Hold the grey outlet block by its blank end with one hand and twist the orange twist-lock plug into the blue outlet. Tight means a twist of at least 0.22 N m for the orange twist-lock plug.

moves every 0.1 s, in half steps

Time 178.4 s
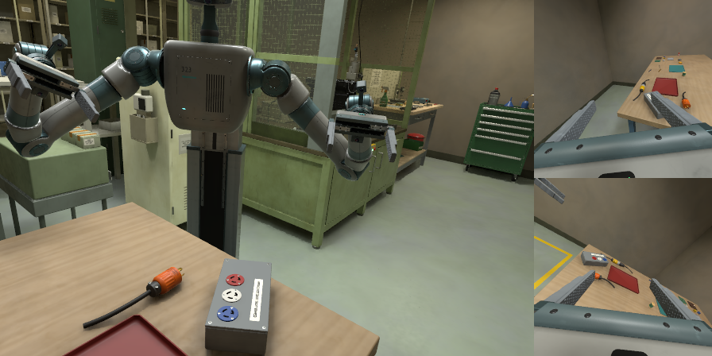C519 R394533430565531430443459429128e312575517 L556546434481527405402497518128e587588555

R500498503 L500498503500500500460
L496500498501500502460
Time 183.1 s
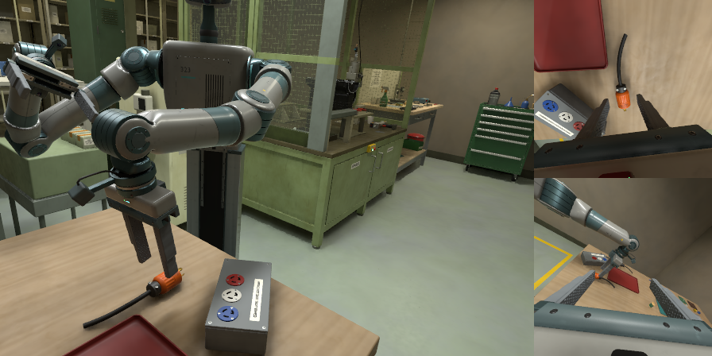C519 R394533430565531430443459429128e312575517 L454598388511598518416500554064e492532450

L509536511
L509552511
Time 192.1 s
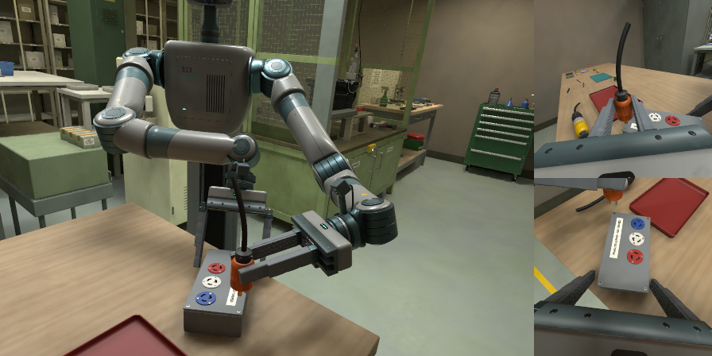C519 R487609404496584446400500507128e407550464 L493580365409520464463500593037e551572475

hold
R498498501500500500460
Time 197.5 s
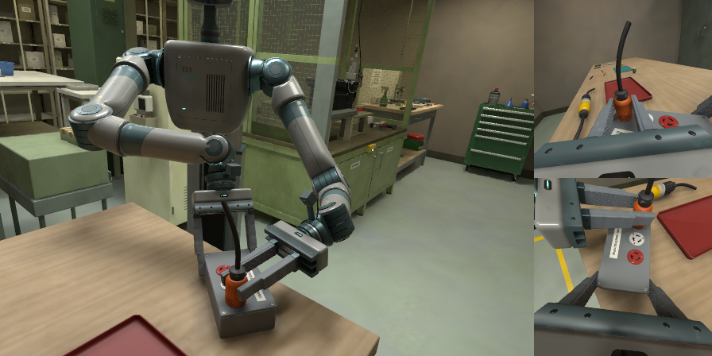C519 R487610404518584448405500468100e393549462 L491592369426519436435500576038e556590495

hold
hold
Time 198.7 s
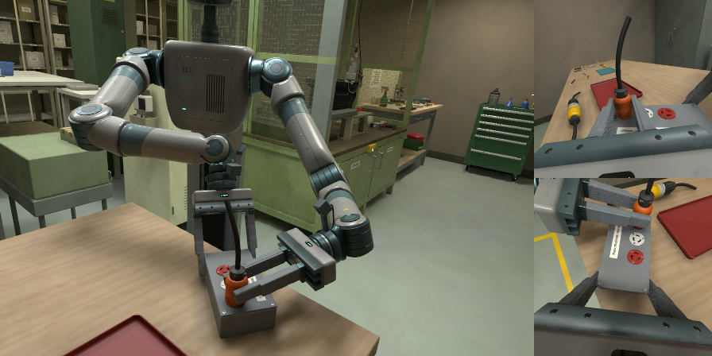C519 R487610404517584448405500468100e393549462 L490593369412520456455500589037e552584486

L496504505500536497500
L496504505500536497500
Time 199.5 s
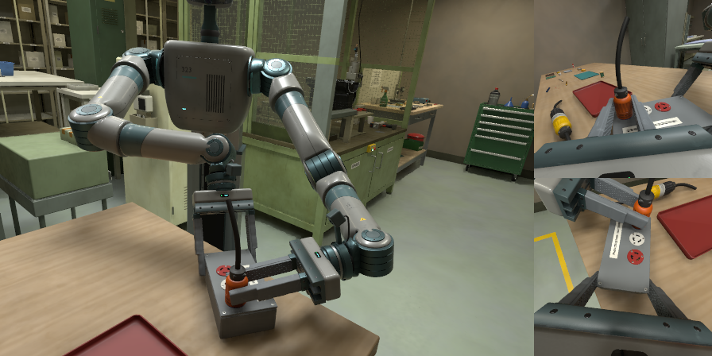C519 R487610404517584448405500468100e393549462 L490594370405520478477500597037e544569470

L501490504
L501488504
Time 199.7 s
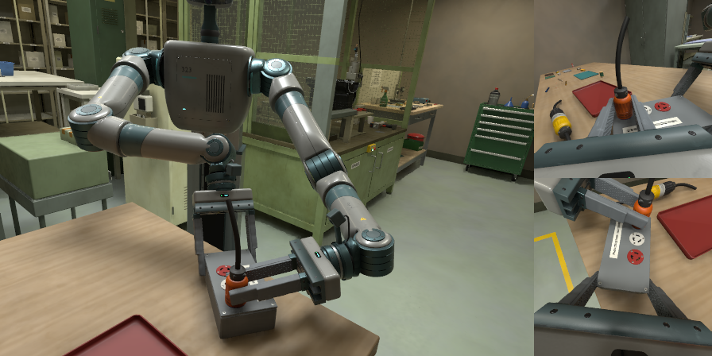C519 R487610404517584448405500468100e393549462 L490594370405521478477500597037e544569469

hold
L499486506
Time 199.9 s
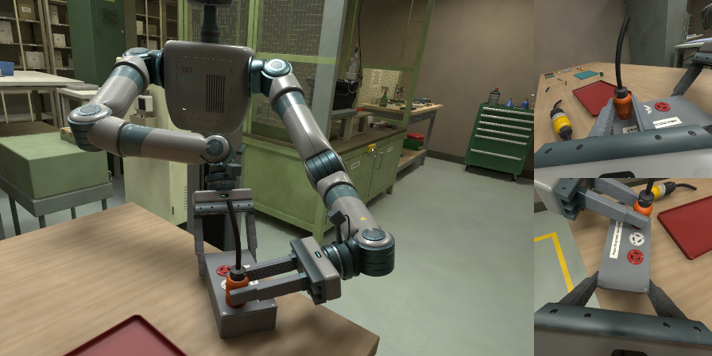C519 R487610404518584448405500468100e393549462 L490594370405521478477500597037e545569470

hold
hold
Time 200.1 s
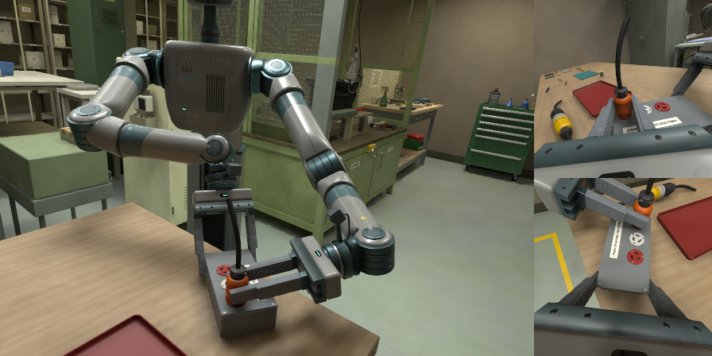C519 R487609404518583448405500468100e393549462 L490593370405521478478500597037e545569470

R497498502
hold
L498492504
L498496504501504502500
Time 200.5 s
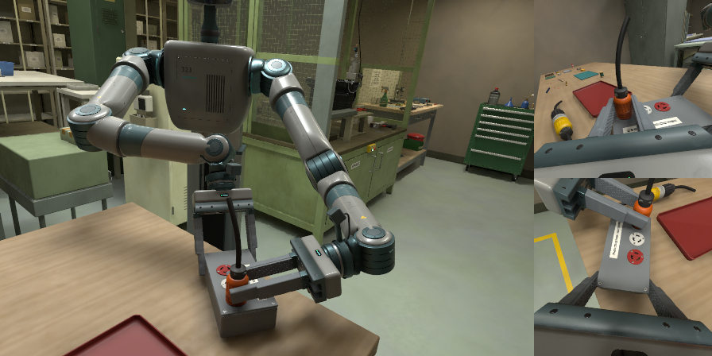C519 R487609403518583447405500468100e393549462 L490593370405521478478501597037e545569470

R498500504503500500528 L499500506501506502529
L499500506
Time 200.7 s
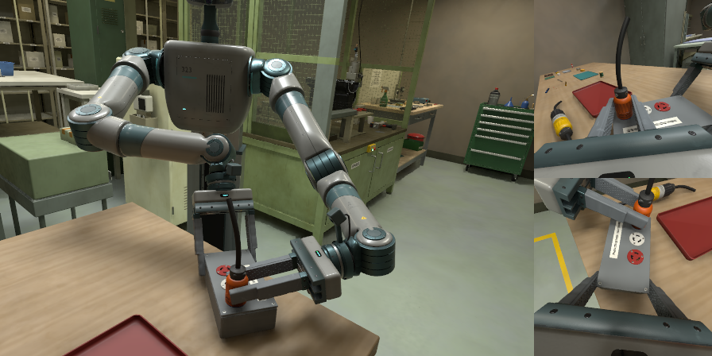C519 R487610403517584448405500468110e393549462 L490593370404520479478501598051e544568469

hold
hold
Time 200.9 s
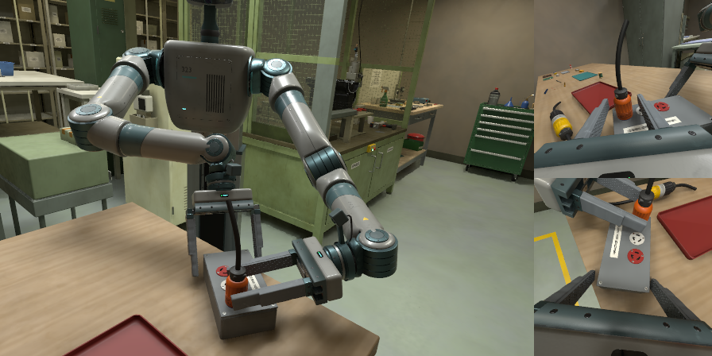C519 R487610404518584448405500468128e393549462 L490593370404520480480500598066e543566467

R500496503 L498502507
R498490504 L503498508
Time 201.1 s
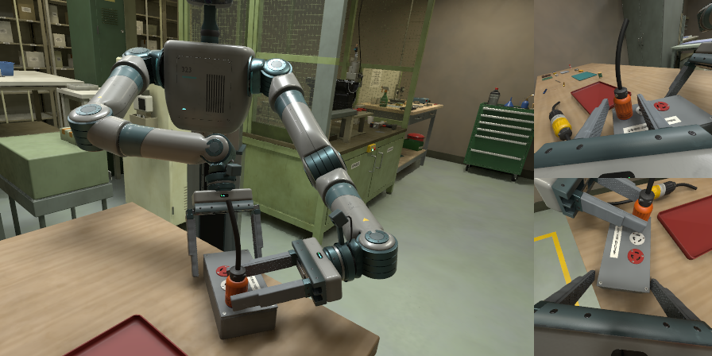C519 R487610404518584448405500468128e393549462 L490593370404520480480500598066e543566467

R496480508 L513496510
R493464513 L530490512
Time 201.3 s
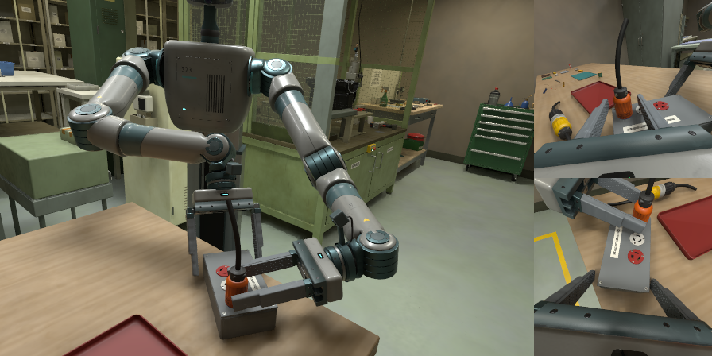C519 R487609404518584449405500468128e393548462 L491593370404520481480500598066e543566467

R492448519 L545486516
R490432523 L562474518
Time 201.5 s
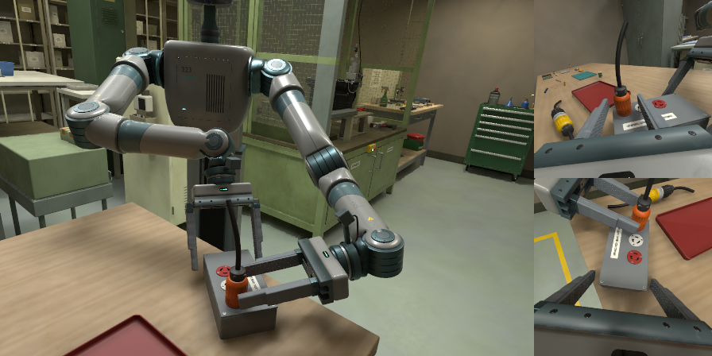C519 R486605405518584448405500468128e392547462 L494593371404520481480500598066e545566468

R491420527 L572464521
R489412529 L574450521
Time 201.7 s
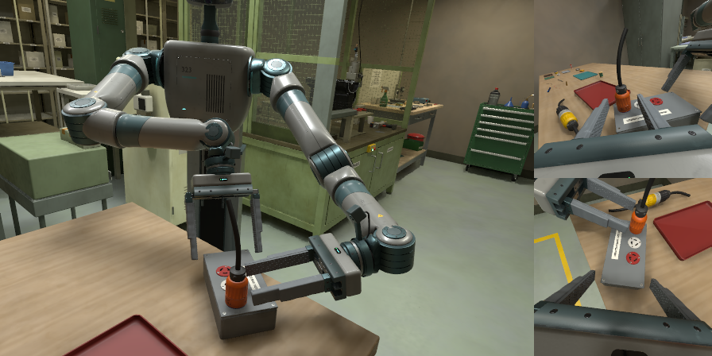C519 R486600407518584448405500468128e391544461 L500591372404521480480500598066e548564469

R489412531 L570442522
R490426526 L555446518
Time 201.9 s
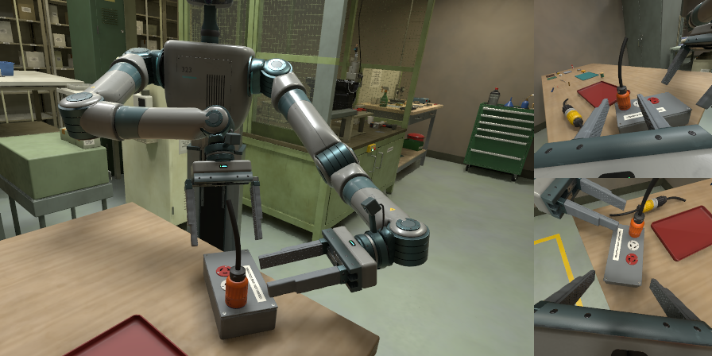C519 R485595409518584448405500468128e389541460 L504588373404521480480500598066e552563470

R490444520 L539458515
R494466512 L520474510
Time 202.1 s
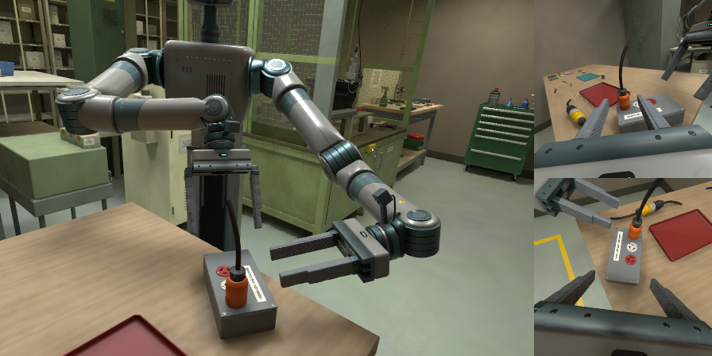C519 R485589411518584448405500468128e389538459 L509584374404521480480500598066e555562471

hold
hold
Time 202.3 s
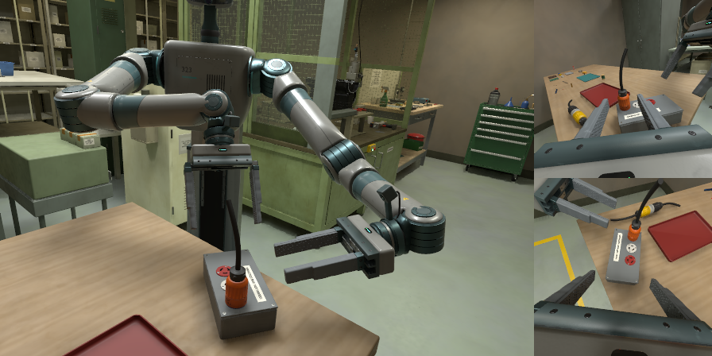C519 R484586411518584448405500468128e388537459 L511582374404521481480500598066e556561471

R498496504
hold
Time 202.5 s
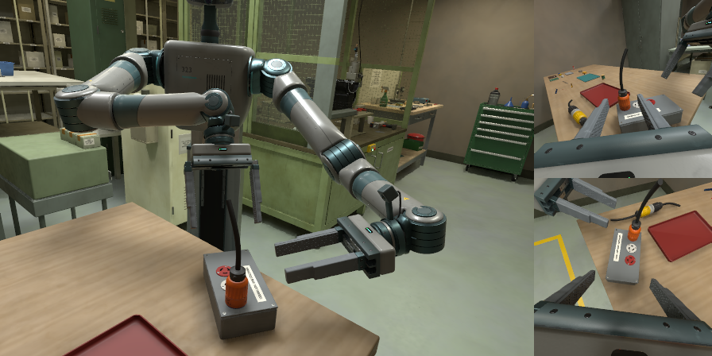C519 R484586411518584449405500468128e389537459 L511582374404521481480500598066e556561471

hold
L498496504
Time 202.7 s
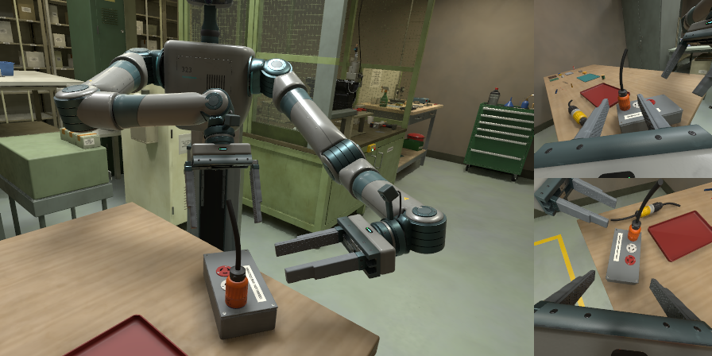C519 R484586411518584449405500468128e389537459 L511582374404520481480500598066e556561471

hold
hold
